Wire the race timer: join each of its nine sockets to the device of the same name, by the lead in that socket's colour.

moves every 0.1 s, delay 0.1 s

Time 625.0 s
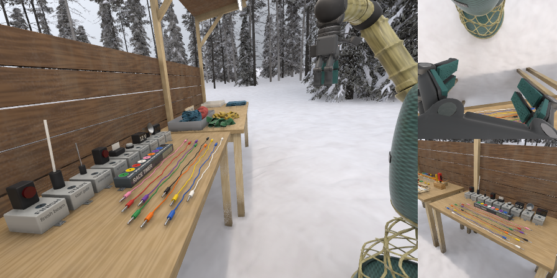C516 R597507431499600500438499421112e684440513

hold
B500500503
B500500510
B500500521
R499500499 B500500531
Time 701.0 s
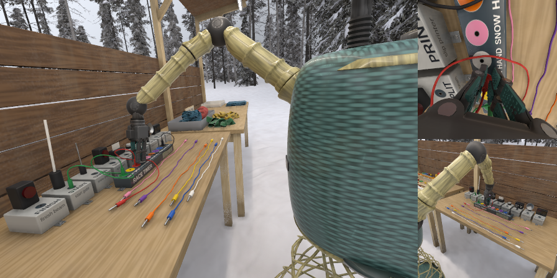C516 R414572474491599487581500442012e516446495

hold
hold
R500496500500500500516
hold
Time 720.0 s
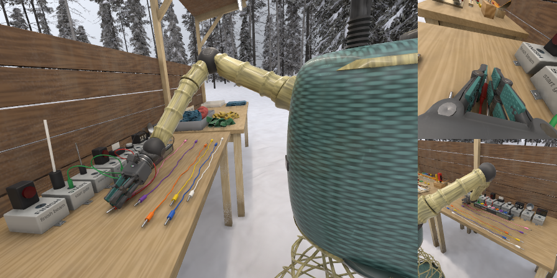C516 R415582401456547423413500550013e504473507

R497500491500500500509
hold
hold
R501499501
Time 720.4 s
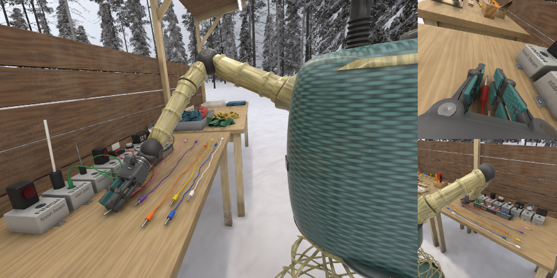C516 R414582398456547423413500550022e502474505

R503500505e503495500
R506501509e505495502
R505502507e503499503
R502503502e500502502
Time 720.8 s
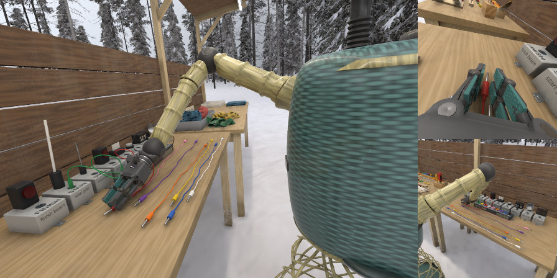C516 R416582401456547423413500550022e503473506

R500503499e499502500
Re499501499
hold
hold
R499501501
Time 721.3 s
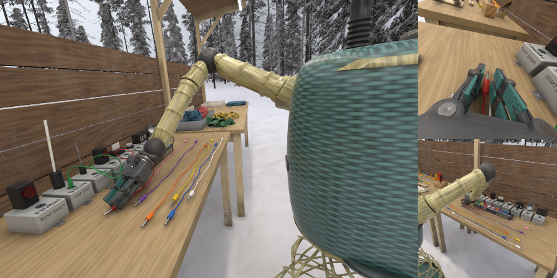C516 R416582401456546423413500550022e504473507

R498500502
R499501503
R501502503
hold
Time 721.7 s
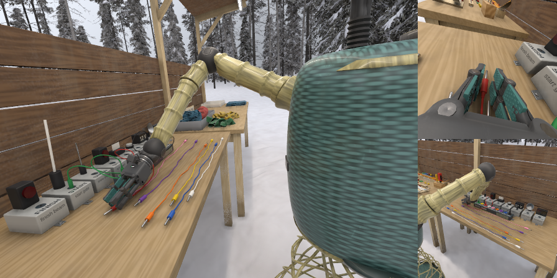C516 R416582402456546423413500550022e504472506

hold
hold
R501502500501500499478
hold
hold
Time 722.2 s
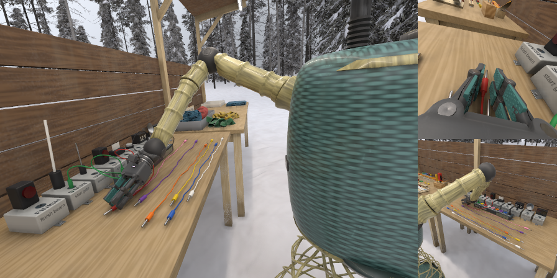C516 R416582402456546423413500550021e504472506

R501502500
hold
hold
Re502509510
Re505522522
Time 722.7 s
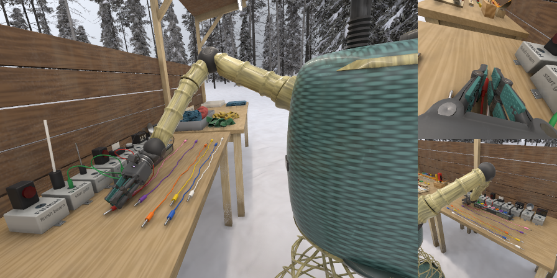C516 R416582403456547423413500550013e504472506

R501502500e506528526
Re506528524
Re505525520
Re504521516
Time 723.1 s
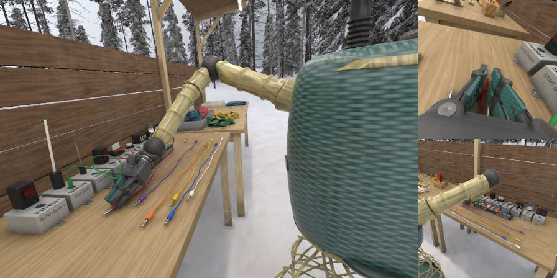C516 R416582403456547424413500550013e506482516

Re503518512
Re503516510
Re503514509
Re502512507
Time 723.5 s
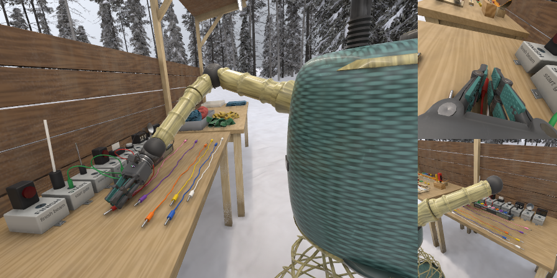C516 R416582403456547424413500550013e508490522

R501502499
Re501510505
hold
Re501508504
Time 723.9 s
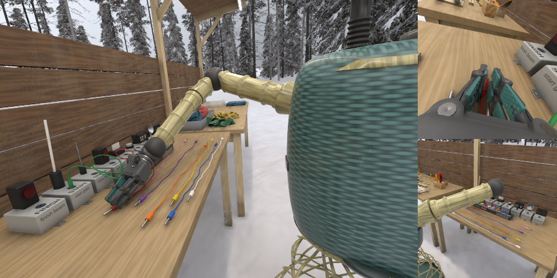C516 R416582403456547424413500550013e509494525

hold
Re501508504
hold
Re501509504
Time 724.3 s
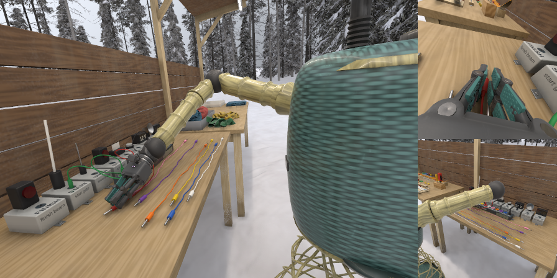C516 R416582403456547424413500550013e509497526

hold
Re501509504
hold
hold
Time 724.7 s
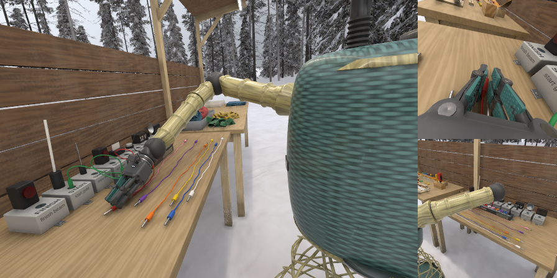C516 R416582403456547424413500550013e510500528

Re501507503
hold
hold
Re501508503
